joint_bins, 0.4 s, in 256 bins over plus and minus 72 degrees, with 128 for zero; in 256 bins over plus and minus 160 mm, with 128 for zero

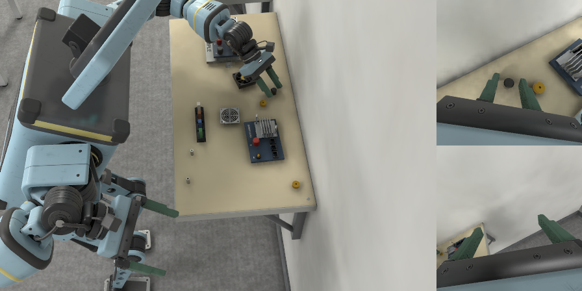R joints 115 132 -35 144 105 -65 -137, 289 -451 342, 85 -15 -51, -25 -96 -13, 110. L joints 93 54 -72 101 -105 44 0, 614 203 18, 51 -50 -70, -70 -71 0, 40. Torso joints 386. Base. Camera 386 -881 1272, 2 57 -82, 100 -8 -3

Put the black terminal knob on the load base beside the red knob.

128 128 128 128 128 128 128 255 128 128 128 128 128 128 128 0 128 128 128 128
